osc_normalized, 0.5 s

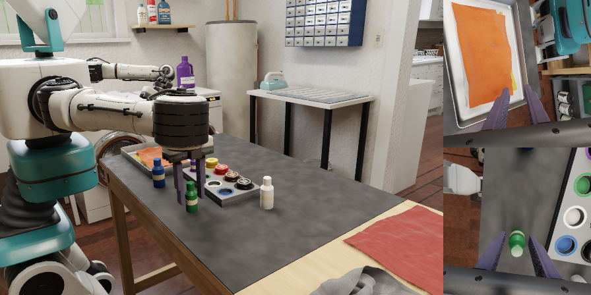R 317 -280 43, 0 0 -100, 100 -6 0, 50. L 420 236 108, -55 -11 -83, -83 4 55, 32. Base. Camera -97 -976 448, 57 76 -31, 79 -61 -3

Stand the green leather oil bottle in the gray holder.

[-0.003, -0.003, -0.014, -0.001, 0.001, 0.014, 0.26, 0.000, 0.000, 0.000, 0.000, 0.000, 0.000, 0.49, 0.000, 0.000, 0.000]
